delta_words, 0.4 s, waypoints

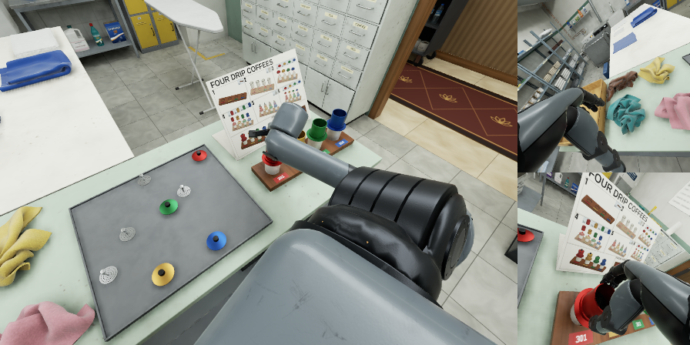R 50 532 542, -1 100 0, -5 0 100, 58, tips 17 10 123, 27 84 124, 6 84 125, -13 40 63. L -586 296 -209, 1 100 0, 89 0 -46, 96, tips 17 13 122, 29 -106 123, 6 -107 125, -18 -107 121. Base. Head -52 50. Camera 660, 0 77 64, 100 0 0

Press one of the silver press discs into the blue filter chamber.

R left 2 up 30 close 18t500511500i499489500m500490500r500500504 B500500500
